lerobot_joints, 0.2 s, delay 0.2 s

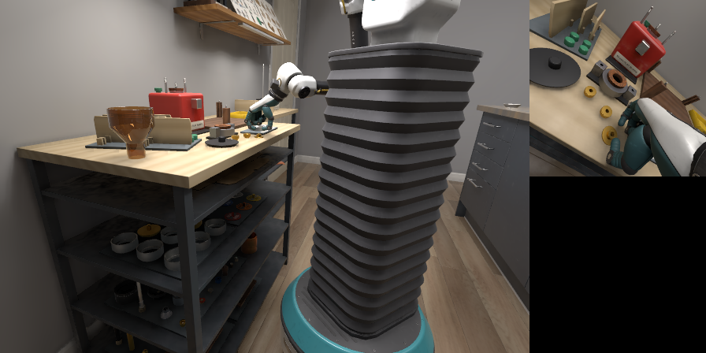R joints -30 7 122 -25 -70 59, 255 -333 861, 0 0 -100, 64 -77 0, 13, tips 17 27 106, 17 67 108, 7 44 74, -10 40 64, -21 39 59. Torso joints 454. Base. Camera 720 560 1025, -46 -83 -32, -88 48 2
{"j1.pos": -30.0, "j2.pos": 7.2, "j3.pos": 121.5, "j4.pos": -25.2, "j5.pos": -70.5, "j6.pos": 59.0, "grip.pos": 13, "thumb_x.pos": 17.4, "thumb_y.pos": 27.3, "thumb_z.pos": 106.1, "index_x.pos": 17.2, "index_y.pos": 66.5, "index_z.pos": 108.0, "middle_x.pos": 6.5, "middle_y.pos": 43.8, "middle_z.pos": 73.5, "ring_x.pos": -9.9, "ring_y.pos": 40.2, "ring_z.pos": 64.0, "little_x.pos": -21.5, "little_y.pos": 38.8, "little_z.pos": 58.6, "t1.pos": 454.1, "forward.pos": 0.0, "left.pos": 0.0, "turn_left.pos": 0.0}

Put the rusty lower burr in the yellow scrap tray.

{"j1.pos": -29.9, "j2.pos": 7.3, "j3.pos": 123.0, "j4.pos": -24.9, "j5.pos": -71.9, "j6.pos": 58.4, "grip.pos": 13, "thumb_x.pos": 17.3, "thumb_y.pos": 27.4, "thumb_z.pos": 106.0, "index_x.pos": 17.0, "index_y.pos": 66.5, "index_z.pos": 108.0, "middle_x.pos": 6.5, "middle_y.pos": 43.7, "middle_z.pos": 74.4, "ring_x.pos": -9.9, "ring_y.pos": 40.2, "ring_z.pos": 66.0, "little_x.pos": -21.2, "little_y.pos": 39.3, "little_z.pos": 59.6, "t1.pos": 454.1, "forward.pos": 0.1, "left.pos": -0.1, "turn_left.pos": 0.0}
